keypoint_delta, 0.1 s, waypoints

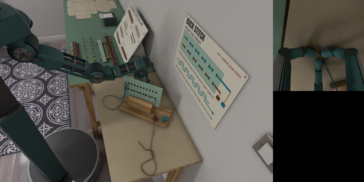R 60 890 879, 0 100 0, 17 0 -99, 16, tips 0 -16 136, 14 8 137, -14 8 137. Base. Camera 889, 3 74 67, 100 -4 0

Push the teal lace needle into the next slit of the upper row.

R498503495500500505502500496t500500500i501500500m501500500 B500500500
